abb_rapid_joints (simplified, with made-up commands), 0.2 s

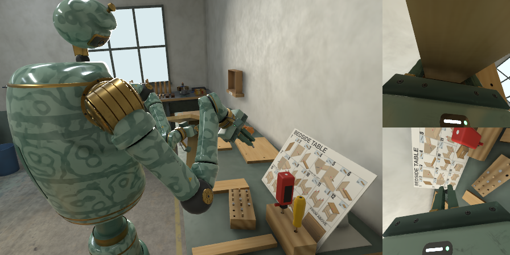R joints 27 16 -21 126 47 -140 -19, 489 -247 1128, 65 -26 -71, -75 -11 -65, 8. L joints 84 15 -134 101 41 -139 -161, 537 136 1094, 97 21 9, -18 96 -23, 76. Torso joints 461. Base. Camera -90 -726 1443, 53 78 -32, 81 -58 -7
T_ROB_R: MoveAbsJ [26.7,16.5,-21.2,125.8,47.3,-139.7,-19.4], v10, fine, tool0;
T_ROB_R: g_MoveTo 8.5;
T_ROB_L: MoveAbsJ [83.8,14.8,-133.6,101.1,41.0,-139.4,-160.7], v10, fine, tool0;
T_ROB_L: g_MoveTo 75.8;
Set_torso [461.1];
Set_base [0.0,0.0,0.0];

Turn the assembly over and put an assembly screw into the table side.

T_ROB_R: MoveAbsJ [26.6,16.5,-21.1,126.0,47.3,-139.7,-19.4], v10, fine, tool0;
T_ROB_R: g_MoveTo 0.0;
T_ROB_L: MoveAbsJ [82.3,12.3,-136.1,94.9,37.4,-143.1,-160.9], v150, fine, tool0;
T_ROB_L: g_MoveTo 65.4;
Set_base [0.0,-0.1,0.0];
